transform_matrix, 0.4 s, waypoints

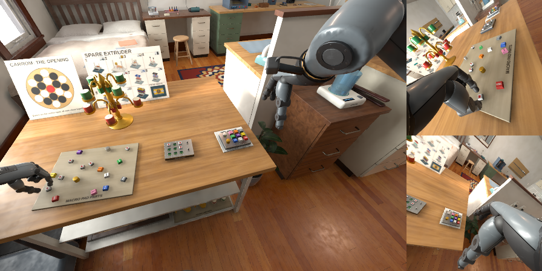R 493 -154 1142, 0 0 -100, 100 0 0, 96, tips 17 -13 122, 29 106 123, 6 107 125, -18 107 121. L 381 611 839, 2 -4 -100, -84 54 -4, 9, tips 16 -28 124, 25 -64 125, 6 -44 75, -13 -40 67. Camera 130 6 1404, 69 5 -72, 7 -100 0
right matrix: 0.000 1.000 -0.001 0.493 1.000 0.000 0.000 -0.154 0.000 -0.001 -1.000 1.142; gripper: 0.096; thumb: 0.017 -0.013 0.122; index: 0.029 0.106 0.123; middle: 0.006 0.107 0.125; ring: -0.018 0.107 0.121
left matrix: -0.544 -0.839 0.021 0.381 -0.839 0.543 -0.039 0.611 0.021 -0.039 -0.999 0.839; gripper: 0.009; thumb: 0.016 -0.028 0.124; index: 0.025 -0.064 0.125; middle: 0.006 -0.044 0.075; ring: -0.013 -0.040 0.067

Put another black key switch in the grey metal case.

left matrix: -0.551 -0.834 0.021 0.385 -0.834 0.550 -0.040 0.607 0.021 -0.040 -0.999 0.825; gripper: 0.010; index: 0.025 -0.065 0.125; middle: 0.006 -0.044 0.074
